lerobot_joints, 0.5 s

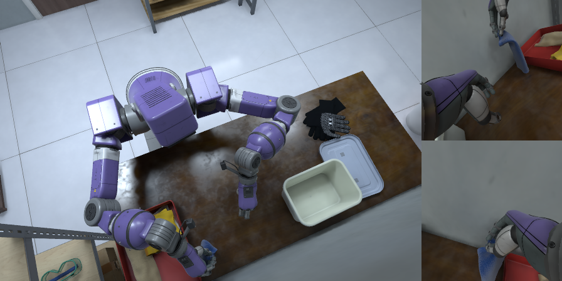R joints 120 22 -53 86 61 -81 63, 647 12 226, 1 47 -88, 100 2 2, 4, tips 16 39 123, 23 57 125, 6 59 125, -10 44 56. L joints 119 65 -66 127 67 -76 48, 519 186 143, 10 -3 -99, -96 25 -11, 44, tips 15 -17 124, 24 -76 125, 7 -76 125, -10 -40 66. Torso joints 263. Base. Camera 611 31 1200, -33 11 -94, 33 94 0
{"right_j1.pos": 119.7, "right_j2.pos": 22.2, "right_j3.pos": -53.3, "right_j4.pos": 86.4, "right_j5.pos": 61.0, "right_j6.pos": -80.8, "right_j7.pos": 62.7, "right_grip.pos": 4, "right_thumb_x.pos": 15.9, "right_thumb_y.pos": 38.7, "right_thumb_z.pos": 123.1, "right_index_x.pos": 23.0, "right_index_y.pos": 56.7, "right_index_z.pos": 124.8, "right_middle_x.pos": 6.0, "right_middle_y.pos": 59.1, "right_middle_z.pos": 124.6, "right_ring_x.pos": -10.1, "right_ring_y.pos": 43.5, "right_ring_z.pos": 55.5, "left_j1.pos": 119.4, "left_j2.pos": 65.0, "left_j3.pos": -66.2, "left_j4.pos": 127.3, "left_j5.pos": 66.9, "left_j6.pos": -76.0, "left_j7.pos": 47.7, "left_grip.pos": 46, "left_thumb_x.pos": 14.8, "left_thumb_y.pos": -17.4, "left_thumb_z.pos": 124.0, "left_index_x.pos": 23.5, "left_index_y.pos": -76.0, "left_index_z.pos": 125.0, "left_middle_x.pos": 6.6, "left_middle_y.pos": -76.3, "left_middle_z.pos": 125.3, "left_ring_x.pos": -9.9, "left_ring_y.pos": -40.1, "left_ring_z.pos": 66.1, "t1.pos": 263.5, "forward.pos": 0.0, "left.pos": 0.0, "turn_left.pos": 0.0}

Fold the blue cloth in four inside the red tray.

{"right_j1.pos": 118.6, "right_j2.pos": 26.4, "right_j3.pos": -53.4, "right_j4.pos": 89.1, "right_j5.pos": 62.4, "right_j6.pos": -81.0, "right_j7.pos": 61.7, "right_grip.pos": 0, "right_thumb_x.pos": 16.6, "right_thumb_y.pos": 49.8, "right_thumb_z.pos": 119.1, "right_index_x.pos": 22.1, "right_index_y.pos": 51.8, "right_index_z.pos": 122.9, "right_middle_x.pos": 5.5, "right_middle_y.pos": 54.2, "right_middle_z.pos": 122.9, "right_ring_x.pos": -10.1, "right_ring_y.pos": 42.9, "right_ring_z.pos": 55.8, "left_j1.pos": 119.6, "left_j2.pos": 65.0, "left_j3.pos": -66.1, "left_j4.pos": 127.3, "left_j5.pos": 67.0, "left_j6.pos": -76.2, "left_j7.pos": 47.7, "left_grip.pos": 46, "left_thumb_x.pos": 14.8, "left_thumb_y.pos": -17.5, "left_thumb_z.pos": 124.0, "left_index_x.pos": 23.5, "left_index_y.pos": -76.2, "left_index_z.pos": 125.0, "left_middle_x.pos": 6.6, "left_middle_y.pos": -76.4, "left_middle_z.pos": 125.2, "left_ring_x.pos": -9.9, "left_ring_y.pos": -40.1, "left_ring_z.pos": 66.2, "t1.pos": 262.5, "forward.pos": -0.2, "left.pos": -0.1, "turn_left.pos": 0.0}
